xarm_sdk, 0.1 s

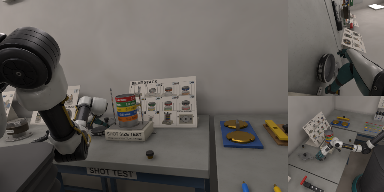R 678 -165 49, 61 -26 -75, 46 88 8, 96, tips 15 -20 119, 21 114 120, 4 114 121, -13 115 117, -28 109 99. Base. Camera -370 -375 367, 98 -6 -17, -8 -99 -11
arm.set_servo_cartesian([678.3, -164.7, 49.4, 174.1, 41.4, 148.5])
arm.set_gripper_position(850)
arm.move_thumb(15.3, -19.8, 118.7)
arm.move_index(21.4, 113.8, 119.9)
arm.move_middle(4.1, 114.3, 120.7)
arm.move_ring(-13.0, 115.1, 117.1)
arm.move_little(-27.5, 109.2, 98.9)
base.move(0.0, 0.0, 0.0)

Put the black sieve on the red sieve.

arm.set_servo_cartesian([678.4, -164.3, 38.0, 174.3, 41.7, 146.2])
arm.move_thumb(15.2, -20.0, 118.6)
arm.move_index(21.4, 113.4, 120.0)
arm.move_ring(-12.9, 115.3, 117.1)
arm.move_little(-28.3, 112.0, 96.4)
